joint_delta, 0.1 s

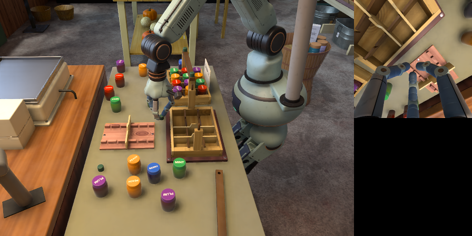R joints -32 27 99 -4 47 18, 413 275 105, -1 3 -100, 96 29 0, 16, tips 0 -16 146, 14 8 146, -14 7 146. Torso joints 268. Base. Camera 388 1062 715, -4 -78 -63, -100 4 1

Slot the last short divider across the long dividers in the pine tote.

R526559389501549532501t500500500i500500500m500500500 B500500500
